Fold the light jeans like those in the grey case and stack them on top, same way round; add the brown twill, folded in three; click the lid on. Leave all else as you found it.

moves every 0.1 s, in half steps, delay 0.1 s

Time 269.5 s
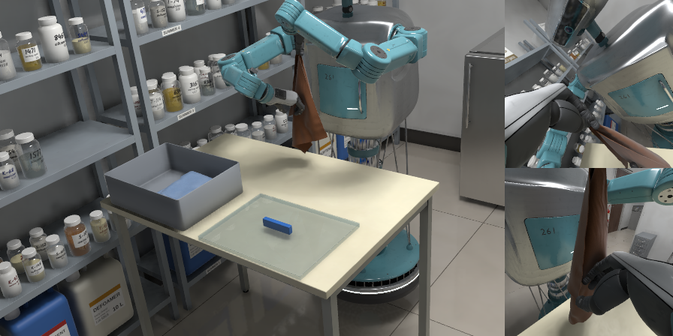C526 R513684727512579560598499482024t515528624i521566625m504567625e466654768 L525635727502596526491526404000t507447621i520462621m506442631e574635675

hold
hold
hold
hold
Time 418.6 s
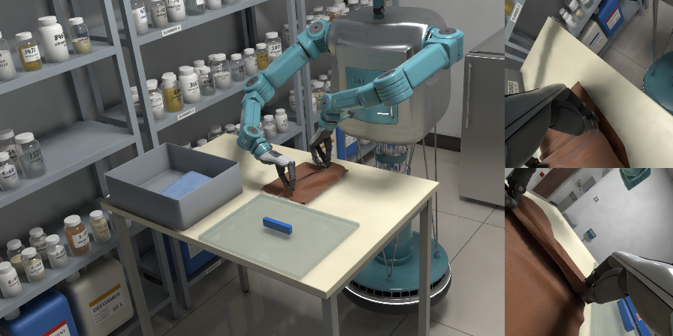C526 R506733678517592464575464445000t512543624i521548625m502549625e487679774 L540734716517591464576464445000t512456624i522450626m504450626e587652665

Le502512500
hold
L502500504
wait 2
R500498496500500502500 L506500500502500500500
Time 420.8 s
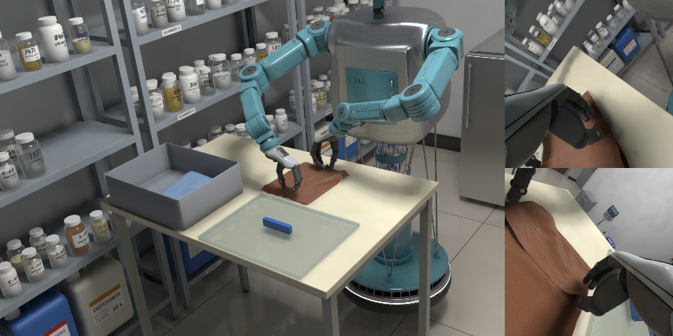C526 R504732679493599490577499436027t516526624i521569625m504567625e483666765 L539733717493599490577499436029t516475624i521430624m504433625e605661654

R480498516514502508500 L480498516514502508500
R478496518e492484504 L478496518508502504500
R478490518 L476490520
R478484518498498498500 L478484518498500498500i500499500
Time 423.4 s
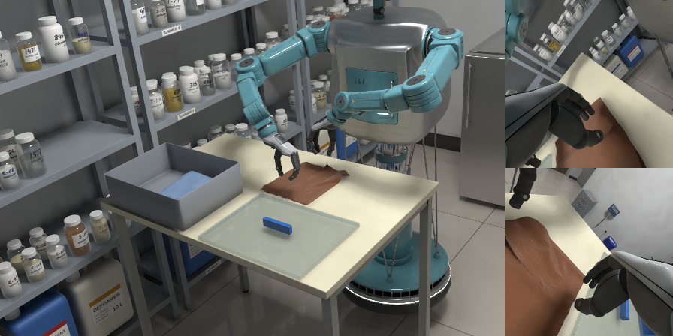C526 R506721678494600493577500436032t515523624i521570626m504571625e482659762 L539721715492600494577502436032t515477624i521430625m504430626e608653649

R536508468506500496500 L530508462506500498500
R534510468506500496500 L530510464506500496500
R534512470 L528512464506500496500
R534514472504500498500i500501500 L528514464506500498500t500501500i500499500e534486486
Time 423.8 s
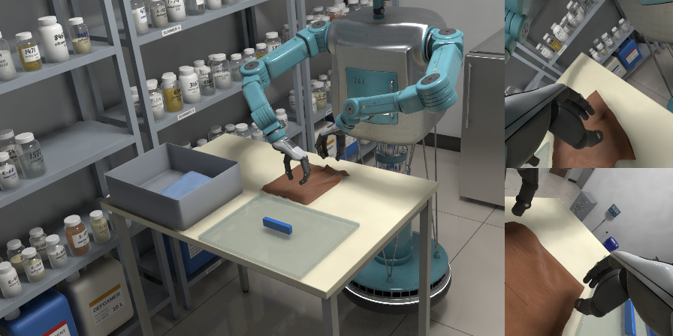C526 R513722672497600497577501436033t515523624i521570626m504571625e486660756 L545723708494600498577503436033t515477624i521430625m504429626e615651646

R532520472504500496500 L526520466506500498500
R528526474504500496500 L524526470506500498500
R518534484 L516534480
R510538492 L508538488502500498500
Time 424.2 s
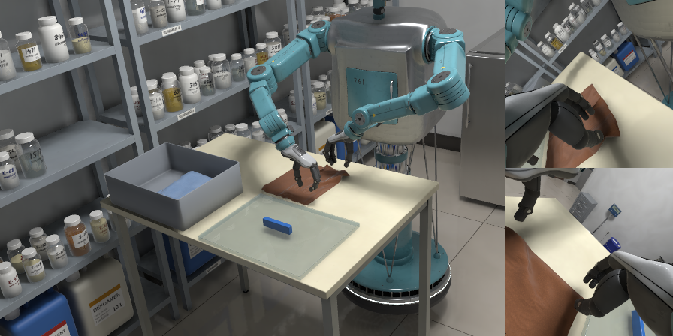C526 R520727666499600500577501436033t515523624i521571626m504571625e493664747 L551728701495600503577506436034t515478624i521429625m504429626e623651644

R504536498500500500500 L502536496
R500530498 L500532500
R500526500 L500526502
R500520500 L500520500
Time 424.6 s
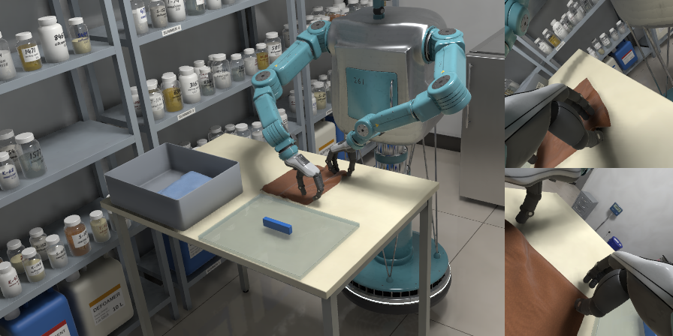C526 R521734665499600501577501436033t515523624i521571626m504571625e496668746 L552735700496600503577505436034t515478624i521429625m504429626e622655644

R500514500 L500512500
R500508500 L500508500
hold
Rt500502500i500498500m500498500 L502510498t500498500i500502500m500502499
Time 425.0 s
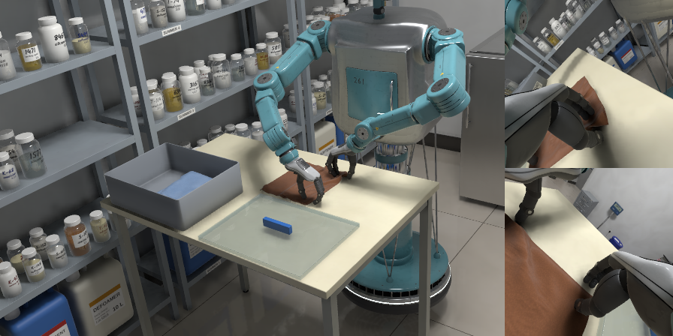C526 R521737665499600500577501436034t515522624i521571626m504571625e497669746 L551736700496600503577505436034t515478624i521429625m504429626e622655645

Rt501504500i500497500m500499500
R498502502t500502500m500498500 L500508500t501492499i500505499m500503499
R496504502t501504500i500497500 L498508502t502483497i499510498m501506499
R494504504t501510498i500493498m500496499 L496508502502500502500t502480495i499511497m501506498
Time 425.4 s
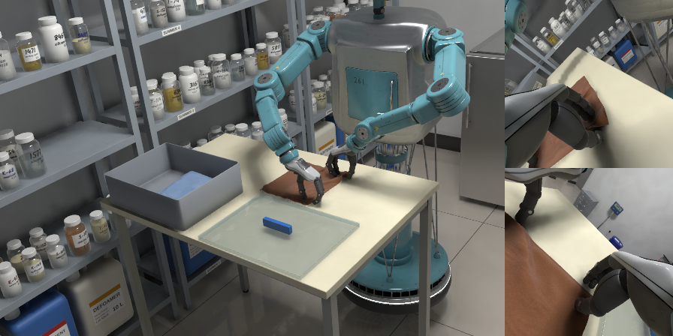C526 R521737665499600500577501436030t515524624i521569626m504570625e496669746 L552737700496600503577505436032t515477624i521431625m504431625e622655645

Rt500504500i500497500m500496500 L496508502t502477493i499514496m500508498
R496502504t500506499i500495499m500498500 L496504502502500502500t502481493i500513496m500508498
R496502504t501512497i500491498m500496499e496492500 L498502502502500502500t501487495m500507499
R496502504t500501500i500497500m500497500e496492500 L498502502t501488496i500510497m500506499
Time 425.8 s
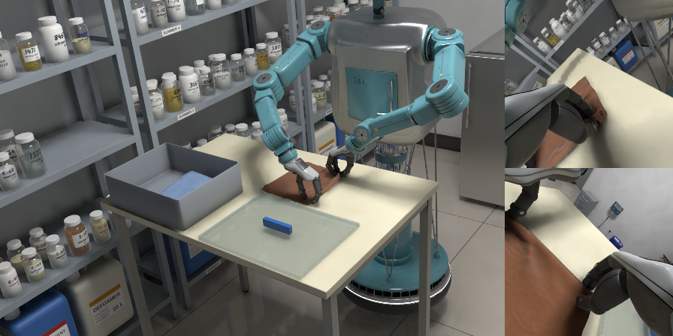C526 R520737666499600501577501436018t515531623i521563625m504566625e496668747 L550737701495600504577506436001t517457619i521442623m504440623e621656645

R496502504t500500501m500496500e498498502 L498502502500500502500i499511496m500505499
R496502504502500500500t500501500i500499500m500499500e498502502 L498502504502500502500t501486495i499513496m500506499
R494502504t501514496i500490497m500495499 L496504504502500504500t502485494i499515495m500507498
R494502504t503524490i499483493m500492497 L496504504504500504500t502484493
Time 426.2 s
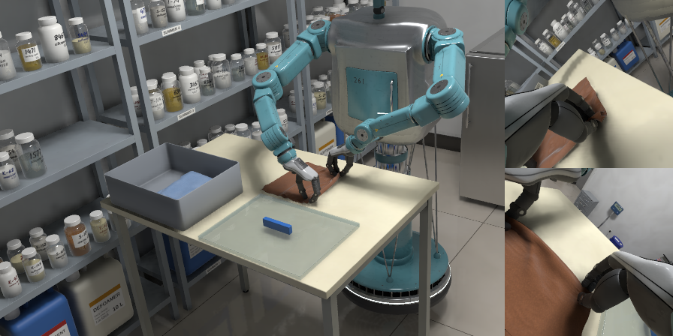C526 R519737667499600501577502436010t516536623i521559624m504562625e495668747 L550737701493600505577509436000t516457620i521442624m504442623e622657645

R494500504500500502500t502522491i499485494m500492497 L496504504504500504500t502483492i499516494m500507497
R496500504t502518492i499487495m501494498 L496504502504500504500t502482492
R496502502i500486494
Rt503516493i500485494m500496499 Li499517493m501507498
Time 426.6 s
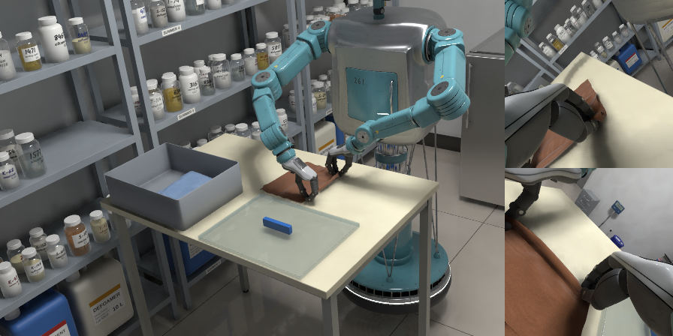C526 R518737668498600501577502436000t515545620i520556624m504556622e494668748 L549737702490599508576513436000t516457621i521442624m504444623e622658645

R500502500t503516493i500485494m500495499 Lt502481492
Rm500495498
Rt502517492i498485494m500495498 Lt502480491i500518493m501508497
Rt503517492i497485494m500494498
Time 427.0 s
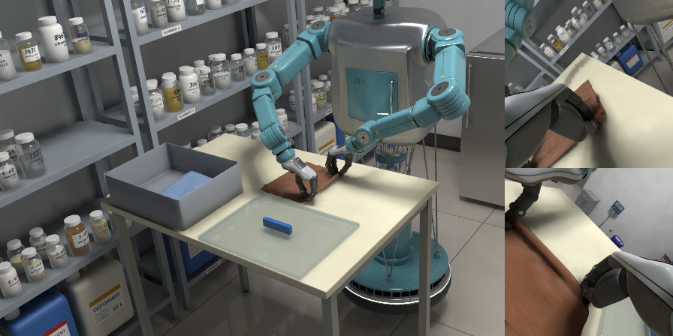C526 R518737668498600501577502436000t515548620i523552624m504555623e494668748 L549737702490599508576513436000t516457621i520442625m504444624e622658645

hold
Ri500483492 Lt502479490i499519492
Rm501493497 Lm500508496
Rt505517492
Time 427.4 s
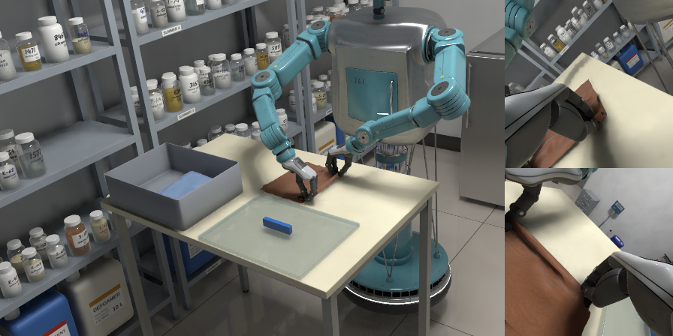C526 R518737668498600501577502436000t513548620i518554625m504554624e494668748 L549737702490599508576513436000t516458622i518443625m505445624e622658645

Ri502482492 Lm500508496
hold
R498502500 L502504500
R498500500t505517491m501494497 L502502500
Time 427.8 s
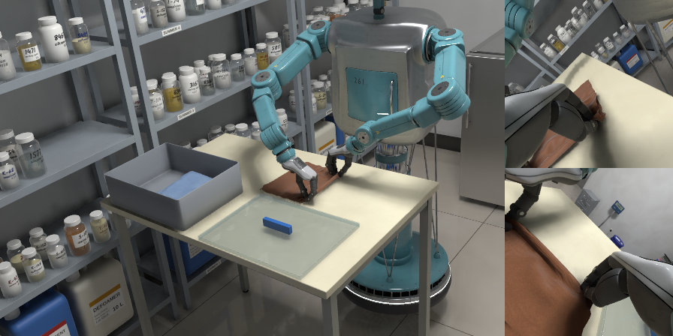C526 R518737668498600501577502436000t513549620i522551624m504553623e494668748 L549737702490599508576513436000t515458622i516443625m504445624e622658645

R498496500 L500498500
R500490500 L500494500
R500484500 L500486502498500498500
R498480502 L498480502
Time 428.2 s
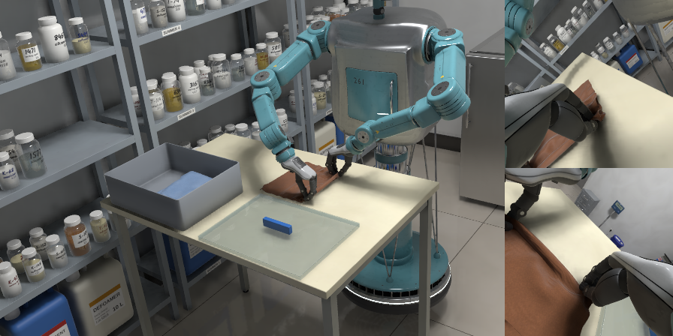C526 R518735668498600501577502436000t514549620i522551624m505552623e493667748 L549736702490599508576513436000t515458622i516443625m504445624e622657645

R494476504 L496476504498500498500
R492474506 L494474504498500496500
R490472508498500498500t501491504i499501501m499502502 L490470508496500496500
R490470510t501494504i499498501m499499502 L486468512494500494500
